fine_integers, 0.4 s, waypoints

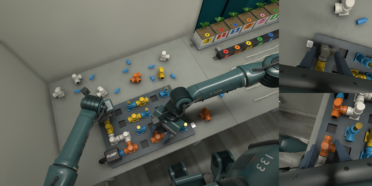R 297 230 68, -30 42 -86, 82 58 0, 47. L 445 436 66, 21 4 -98, 17 -98 0, 49. Base. Camera 147 300 798, 44 -5 -90, -24 -97 -6
29683,23019,6846,-12139,-23420,-3405,4681,44537,43566,6590,-30912,-2709,-3335,4946,0,0,0

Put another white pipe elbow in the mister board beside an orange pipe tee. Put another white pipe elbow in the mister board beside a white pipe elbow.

31279,20527,10802,-13175,-23314,-3509,7981,46728,44634,9828,-30802,-2698,-3877,8046,-26,19,2
